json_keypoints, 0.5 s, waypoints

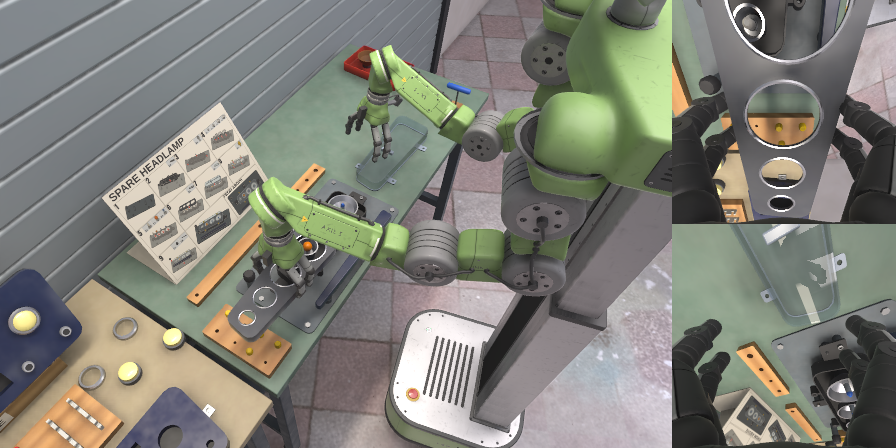R 472 -271 125, 12 9 -99, -80 60 -4, 115, tips 18 -65 147, 18 65 147, -18 65 147, -18 -65 147. L 510 240 156, 0 1 -100, -97 26 0, 91, tips 19 54 147, 18 -53 147, -18 -51 147, -18 52 146. Base. Camera 215 751 1094, 20 -58 -79, -94 -33 0
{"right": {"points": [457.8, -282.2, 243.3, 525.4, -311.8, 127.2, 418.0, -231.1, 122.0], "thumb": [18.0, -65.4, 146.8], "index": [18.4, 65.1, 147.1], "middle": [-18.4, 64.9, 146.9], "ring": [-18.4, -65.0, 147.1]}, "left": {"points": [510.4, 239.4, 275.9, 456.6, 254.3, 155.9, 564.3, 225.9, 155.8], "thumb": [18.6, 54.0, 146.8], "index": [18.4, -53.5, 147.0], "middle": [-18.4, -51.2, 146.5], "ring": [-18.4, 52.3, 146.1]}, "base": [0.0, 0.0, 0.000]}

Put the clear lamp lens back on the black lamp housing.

{"right": {"points": [418.1, -371.0, 231.5, 483.2, -389.1, 111.6, 353.8, -352.0, 111.3], "thumb": [18.0, -65.3, 146.8], "index": [18.4, 65.5, 147.0], "middle": [-18.4, 65.3, 146.8], "ring": [-18.4, -65.4, 147.0]}, "left": {"points": [502.0, 95.4, 266.2, 455.5, 107.8, 146.2, 549.0, 83.0, 146.3], "thumb": [18.4, 21.9, 143.8], "index": [16.4, -6.4, 139.1], "middle": [-20.4, -7.1, 137.5], "ring": [-20.4, 8.3, 138.1]}}
